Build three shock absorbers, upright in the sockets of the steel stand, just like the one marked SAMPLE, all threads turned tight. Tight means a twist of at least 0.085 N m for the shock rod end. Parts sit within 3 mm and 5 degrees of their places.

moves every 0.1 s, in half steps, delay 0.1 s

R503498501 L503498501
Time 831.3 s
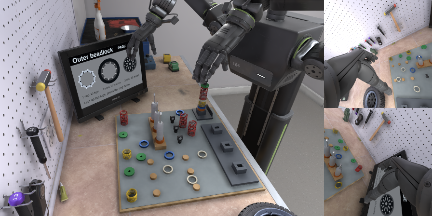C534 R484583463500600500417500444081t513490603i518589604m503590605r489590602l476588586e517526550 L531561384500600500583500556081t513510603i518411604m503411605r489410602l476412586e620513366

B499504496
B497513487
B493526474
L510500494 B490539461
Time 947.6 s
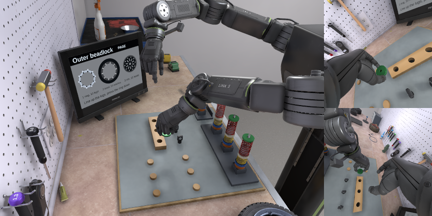C534 R498585425517598494467500406028t513511604i513568605m505536562r492534555l482533550e552547499 L511621402494600508597504522016t513481604i512443605m505463553r492466548l482466544e571551341

L633420563501526497500e521440489
L633422563501524497500e520440501
L636424564499522498500m500500499r500499499l500499499e522422517
L634428564499520498500e524412533
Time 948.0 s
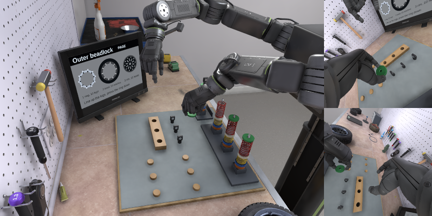C534 R498585425517598494467500406028t513511604i513568605m505536562r492534555l482533550e552547499 L535607414496600509600504507016t513481604i512443605m505462553r492465547l482465543e575541341

L631434563499516498500e529398551
L617452554e529408555
L592474540499506498500e527424556
L561492527e518450544
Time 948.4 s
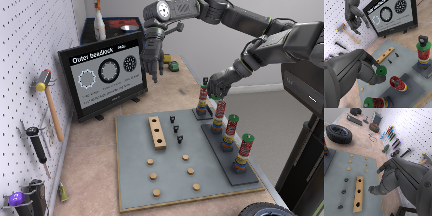C534 R498585425517598494467500406028t513511604i513568605m505536562r492534555l482533550e552547499 L551599422496600509600504502016t513481604i512443605m505463552r492465547l482465543e579525349

L532502515e509474529
L513506506
hold
hold
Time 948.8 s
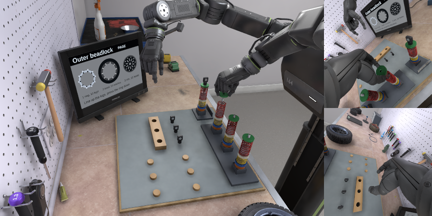C534 R498585425517598494467500406028t513511604i513568605m505536562r492534555l482533550e552547499 L555600424497600509600503501016t513481604i512443605m505463552r492465547l482465543e581522353

L504500498
L504500498
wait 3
L503502497
L503504497
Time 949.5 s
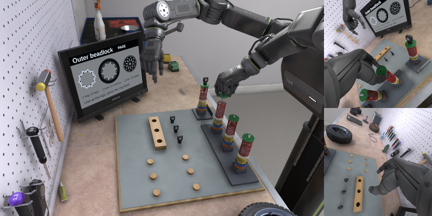C534 R498585425517598494467500406028t513511604i513568605m505536562r492534555l482533550e552547499 L555601424497600509600503501016t513481604i512443605m505463552r492465547l482465543e581522353

L503508497
L504510498
L502512499
L502514499
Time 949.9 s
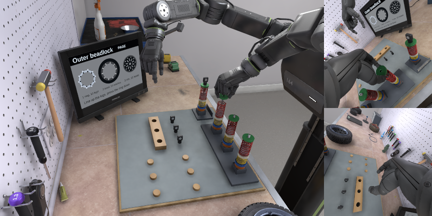C534 R498585425517598494467500406028t513511604i513568605m505536562r492534555l482533550e552547499 L555602423497600509600503501016t513481604i512443605m505463552r492465547l482465543e580523353

L502514499
L504514498
L504514498
L504514498
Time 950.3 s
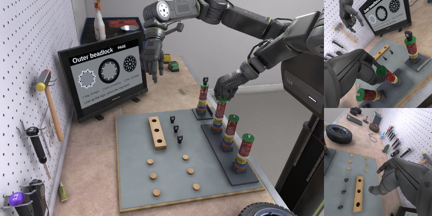C534 R498585425517598494467500406028t513511604i513568605m505536562r492534555l482533550e552547499 L555605423497600509600503501016t513481604i512443605m505463552r492465547l482465543e579525353

L502514499t500485497i502513497r499499500
L502512499
L502508499
hold
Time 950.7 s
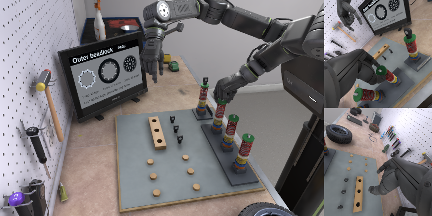C534 R498585425517598494467500406028t513511604i513568605m505536562r492534555l482533550e552547499 L555607423497600509600503501015t512480605i512442605m505463552r491464547l482465543e578526354

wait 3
L502500499t500493498i501508498
L502500499500498500500t500501500i500501500
Li500499500
L502496499t500501500i500498500
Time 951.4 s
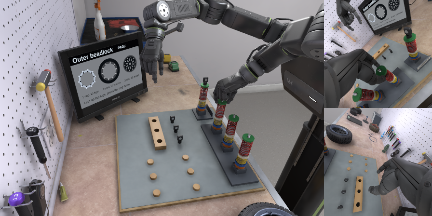C534 R498585425517598494467500406028t513511604i513568605m505536562r492534555l482533550e552547499 L555607423497600509600503502018t512482605i512441606m505463552r491464547l482465543e577526354

L499476498500498500500t500501500i500498500
L494456500t500502500i500497500e519476492
L471448508498496501500t500507500i500493500m500501504r500500501l500502502
L445458520497494499500t501506500m500501505r500502505l500501502
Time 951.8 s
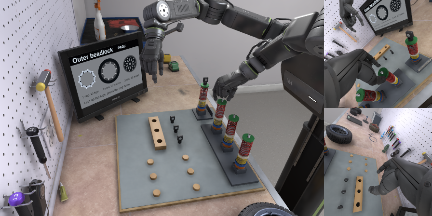C534 R498585425517598494467500406028t513511604i513568605m505536562r492534555l482533550e552547499 L553602424497600508600503503022t512484605i512437606m505463553r491464547l482465543e579523354

L411486536496492500500i501496500m500500505r500501504l501502505
L388516548496490500500m500500505l500500503
L377546552494486500500m500500505r500500502l500500502
L379568553492484501500l500500501e442592582
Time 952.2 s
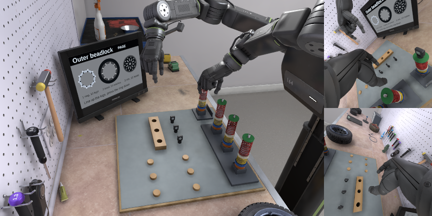C534 R498585425517598494467500406028t513511604i513568605m505536562r492534555l482533550e552547499 L537602430498600505600502508028t513488605i513433606m505464560r491465552l481466547e575528362

L388588550492484501500r500500502l500500501e437632569
L401604544494486502500m500500501l501500501e441664556
L419618535494488502500r500500502l501500501e454678547
L437624526l501500501e472672537
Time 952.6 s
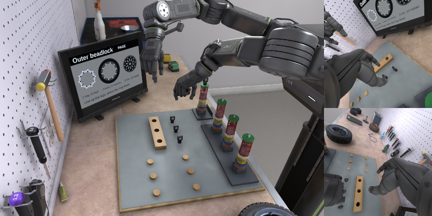C534 R498585425517598494467500406028t513511604i513568605m505536562r492534555l482533550e552547499 L519618438498600501599501516028t513488605i513433606m505464562r491465554l482467548e566550372

Re498502496 L462612513497494503500l500500501e486646525
L481588506r500500501l500500501e497610514
L496554500e500568506
L502528499501500502500r500501501
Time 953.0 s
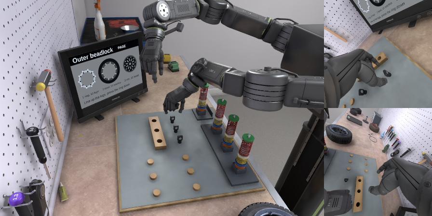C534 R498585425517598494467500406028t513511604i513568605m505536562r492534555l482533550e552547499 L514633440498600499598502518028t513488605i513433606m505464562r491466555l482467549e564570375

hold
hold
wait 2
L501506497t500495500i500505500
L501516497e503524497
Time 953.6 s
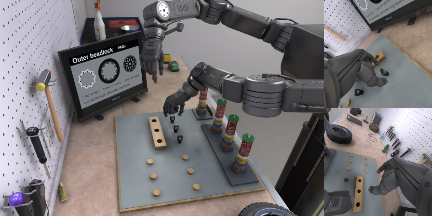C534 R498585425517598494467500406028t513511604i513568605m505536562r492534555l482533550e552547499 L514635440498600499598502518028t513488605i513433606m505464562r491467556l482467550e564572375

L501520497t500495500i500505500e503534501
L501520497t500495500i500506500e504534498
L501512497t500495500i500506500
Li500506500
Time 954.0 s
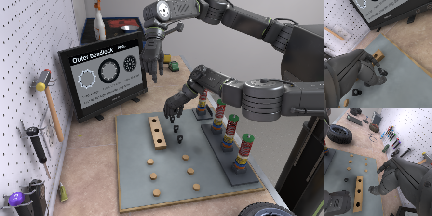C534 R498585425517598494467500406028t513511604i513568605m505536562r492534555l482533550e552547499 L513638440498600500598502518017t513481605i513441606m505464562r491467556l482467550e564576375

Lt500495500i500506500
Lt500495500i500506500
Lt500495500i500506500
Lt500495500i501507500
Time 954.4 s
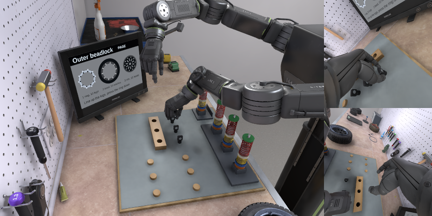C534 R498585425517598494467500406028t513511604i513568605m505536562r492534555l482533550e552547499 L513638440498600499598502518010t513477605i513447606m505464562r491467556l482467550e564577375

Lt500495498i501506498
Lt501490497i502511496m500500498r500500498l500500499
Lt501485495i502514494m500500497l501500498
Lr500500497
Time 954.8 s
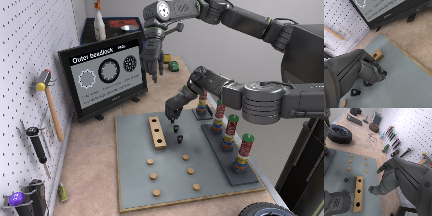C534 R498585425517598494467500406028t513511604i513568605m505536562r492534555l482533550e552547499 L513638440498600499598502518008t513477605i513449606m505463561r491467555l482467549e564577375

L504486498i502514495m500500497l501500498
L504466498m500500497r500500498l500500498e500496494
L507446495r500500498
L513434488500496500500e497466482
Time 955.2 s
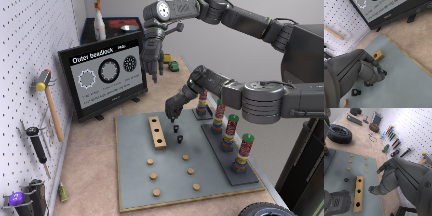C534 R498585425517598494467500406028t513511604i513568605m505536562r492534555l482533550e552547499 L514636440498600499598502518008t513476604i513449605m505463557r491467552l482467547e564576374

Re498504496 L529428475500488500500m500500497r500500498l500499498e495420483
L553424455500476500500e501368480
L577418434500460500500r500500498e514326488
L594414419500442500500m500499498r500499498l500499498e533308497
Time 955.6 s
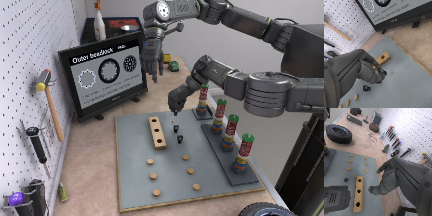C534 R498585425517598494467500406028t513511604i513568605m505536562r492534555l482533550e552547499 L520623435497600500596503528008t513476604i513449605m506463554r491467550l482466545e564558371

L603414409499430498500e554310511
L605414403499422498500e570324517
L607416403498422496500e580342515
L607416403497424497500t502486496r500499499e587362506
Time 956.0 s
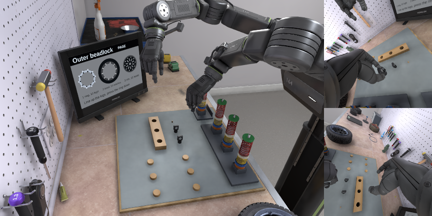C534 R498585425517598494467500406028t513511604i513568605m505536562r492534555l482533550e552548499 L534611422497600500581503559008t513476604i513449605m506462553r492466548l482465543e574528372

L608422404497432497500e589380492
L607428407497444499500e598392486
L594446419499462498500e596406491
L573468436499478498500e582428499
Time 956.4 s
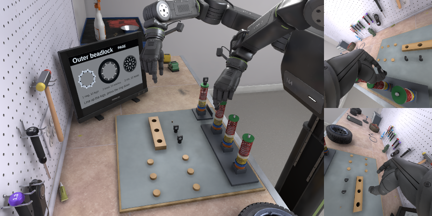C534 R498585425517598494467500406028t513511604i513568605m505536562r492534555l482533550e552548499 L553597406497600498553503585008t513476604i513449605m506462553r492465548l482465543e590509370

L548490459e555456508
L525502477e525480509
hold
L503504497
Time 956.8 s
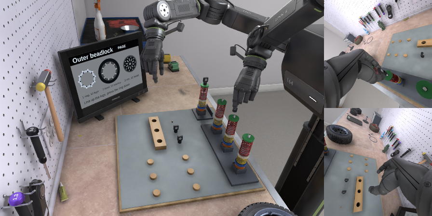C534 R498585425517598494467500406028t513511604i513568605m505536562r492534555l482533550e552548498 L559596400498600498549503587008t513476604i513449605m506462553r492465548l482465543e597503371

hold
L504502498
hold
hold
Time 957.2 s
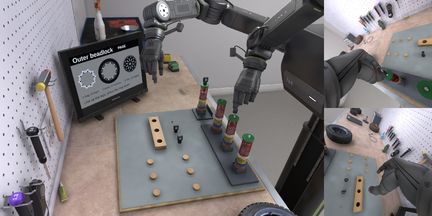C534 R498585425517598494467500406028t513511604i513568605m505536562r492534555l482533550e552547499 L559597400499600498549503587008t513476604i513449605m506462553r492465548l482465543e597503372

hold
hold
L501502497
L502504495
hold
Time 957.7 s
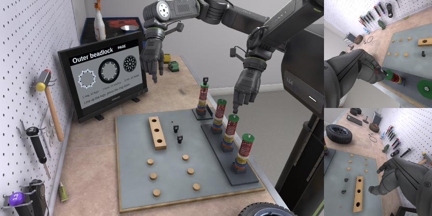C534 R498585425517598494467500406028t513511604i513568605m505536562r492534555l482533550e552547499 L559597400499600498549503587008t513476604i513449605m506462553r492465548l482465543e596504372

hold
L502504499
L502508499e485512491
L502510499
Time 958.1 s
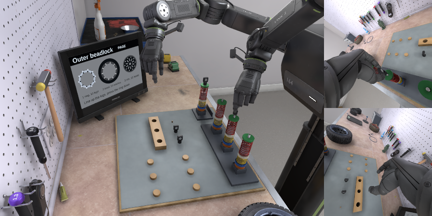C534 R498585425517598494467500406028t513511604i513568605m505536562r492534555l482533550e552547499 L559598400499600498549503587008t513476604i513449605m506462553r492465548l482465543e596504371

L504512498
L503512497e483512494
L504512498e480514493
hold
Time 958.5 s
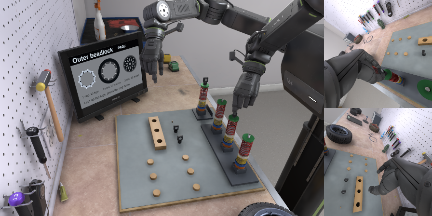C534 R498585425517598494467500406028t513511604i513568605m505536562r492534555l482533550e552547499 L559600400499600498549503587008t513476604i513449605m506462553r492465548l482465543e593506370

hold
L501498497
hold
hold
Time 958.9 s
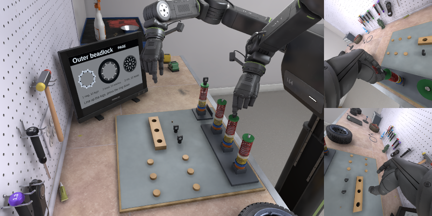C534 R498585425517598494467500406028t513511604i513568605m505536562r492534555l482533550e552547499 L559600400499600498549503587008t513476604i513449605m506462553r492465548l482465543e592507370

hold
L504500498
hold
L504500498500506500500t502482494i502517494r500499499
L502500499502526499500t503481494i503518493
L501500497507554495500
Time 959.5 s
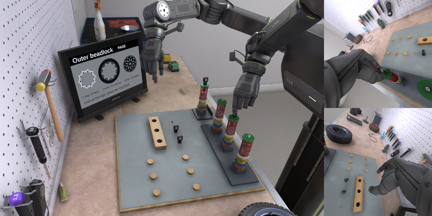C534 R498585425517598494467500406028t513511604i513568605m505536562r492534555l482533550e552547499 L559600400499600498553503585008t513476604i513449606m506462553r492464547l482465543e593506369

L500500496514588486500
L500500496519616477500t501481494e500536345
L498500496520632468500
L497500497514640466500
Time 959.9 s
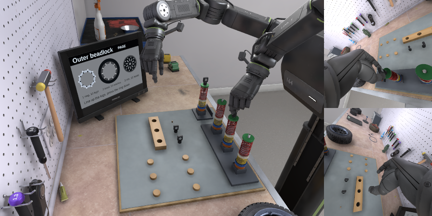C534 R498585425517598494467500406028t513511604i513568605m505536562r492534555l482533550e552547499 L559600400511599504589488543008t514476605i514449605m506462553r492464547l482465543e593510349

L496500500507642469500e501572374
L499500503501642476500
L502500506498642486500
L505500507499642492500
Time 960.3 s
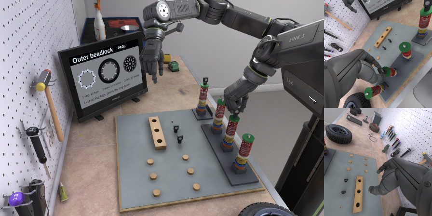C534 R498585424517598494467500406028t513511604i513568605m505536562r492534555l482533550e552547499 L558600400525597493594474476009t514477605i515450605m506462553r492464547l482465543e593521331

L506500504501642497500e482574451
L507500501501640497500
L509500501500640500500
L509500501499642498500i501516494
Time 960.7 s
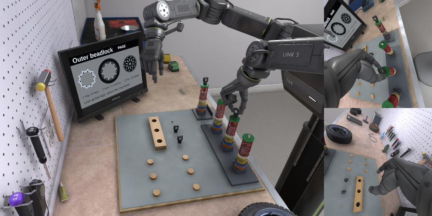C534 R498585425517598494467500406028t513511604i513568605m505536562r492534555l482533550e552547499 L559600400513596476548473417009t514478605i515450605m506462553r492464547l482465543e590533324

L509500501499642498500e459564506
L508500499499644498500e459546521
L508500499499644498500e459532532
L508500499500630500500e466508540
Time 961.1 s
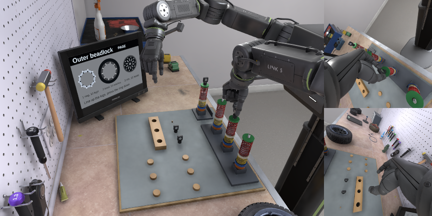C534 R498585425517598494467500406028t513511604i513568605m505536562r492534555l482533550e552547499 L559600400490596475465473410009t514478605i513450605m506462553r492464547l482465543e584542325

L506500498500590500500e477498533
hold
hold
hold
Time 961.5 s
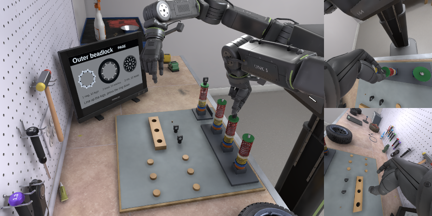C534 R498585425517598494467500406028t513511604i513568605m505536562r492534555l482533550e552547499 L559600400482596481433474430009t514478605i513450605m506462553r492464547l482465543e582542328

hold
L503500501t500481494i502514496
Lt500491498i501506498e500488506
L505500502t500501500i500500499
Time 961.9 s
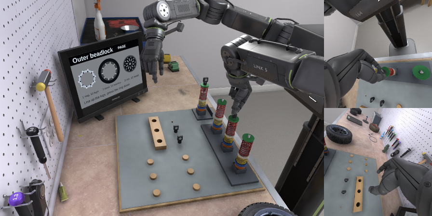C534 R498585425517598494467500406028t513511604i513568605m505536562r492534555l482533550e552547499 L559600400481596481433474431010t514478605i513450605m506462553r492464547l482465543e581541329

L505500502498494501500t500501500i500499500
L505500502498476501500t500501500i500498500
L503498503498450501500t500501499i500498500
L501498502498412501500t500504500i500497500e526470485
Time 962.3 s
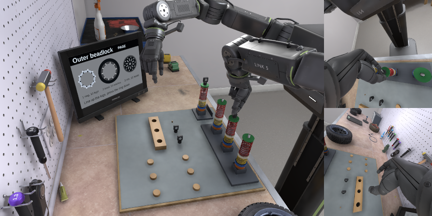C534 R498585425517598494467500406028t513511604i513568605m505536562r492534555l482533550e552547499 L559600401485596477445473421013t514480605i513447605m506462553r492464547l482465543e582539329

L498498501500382500500t499503499i499494500m500502503r500500503l501502502
L496498500500362500500t499501499m500501506r500501503l500501502e546436490
L496498502500354500500t499499499i500496500m500501507r500502506l500502505
L496498500500352500500t499498500m500500505r500501504l500501504e550406527
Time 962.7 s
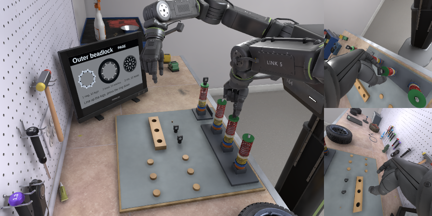C534 R498585424517598494467500406028t513511604i513568605m505536562r492534555l482533550e552547499 L559601400502596472504472404017t513482604i512441605m506464558r492465550l482466545e589530327

L497498499503350501500m500500504r500500503l500500502
L499498498503350501500r500500502l501500501e541412553
L498498496501350502500l501500501e525436550
L500498496500350500500r500500502
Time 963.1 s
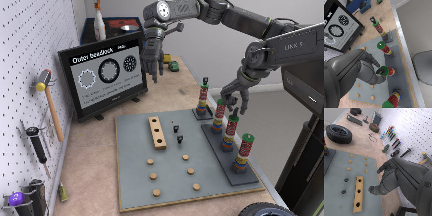C534 R498585425517598494467500406028t513511604i513568605m505536562r492534555l482533550e552547499 L559600401524596485580472447016t513481605i513441605m506464562r492466554l482467548e596515335

L498498494500350500500l500500502e506458562
L500498494501350502500r500500501e498468564
L502498495501350502500
L504498494499350503500e487480568
